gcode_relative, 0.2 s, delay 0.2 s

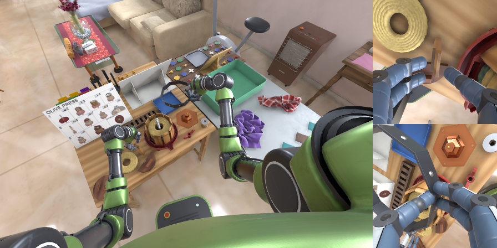R 639 -203 1102, 30 23 -92, -60 -71 -37, 0, tips 0 -7 145, 12 7 146, -12 7 146. L 533 167 921, -2 5 -100, 70 -71 -5, 22, tips 0 20 146, 12 -19 147, -12 -19 147. Base. Camera 100 -19 1757, 49 -14 -86, -28 -96 0

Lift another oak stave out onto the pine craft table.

T2 G91 G1 X25.7 Y-21.5 Z16.1 A-0.1 B0.2 C-13.4 S21.3
